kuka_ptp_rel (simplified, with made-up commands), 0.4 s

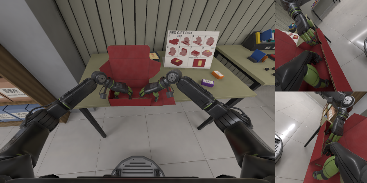R joints 50 31 -52 92 78 -73 -37, 482 -73 819, 1 1 -100, 16 99 1, 70, tips 15 4 125, 21 89 126, 4 90 125, -12 90 122, -28 91 108. L joints 51 33 -54 87 78 -67 -47, 515 95 798, 12 1 -99, -13 99 -1, 69, tips 15 -5 125, 21 -89 126, 4 -89 125, -12 -89 122, -28 -91 108. Torso joints 366. Base. Head 0 49. Camera 99 -1 1332, 66 0 -75, 0 -100 0

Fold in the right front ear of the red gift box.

R: PTP_REL {A1 4.41, A2 1.55, A3 0.91, A4 -1.10, A5 2.26, A6 -1.87, A7 2.74}
R: GRIP(70.2)
R: SET_index({index_x 0.6, index_y 1.1, index_z -0.2})
L: GRIP(72.8)
L: SET_thumb({thumb_x 0.2, thumb_y 1.8, thumb_z -1.5})
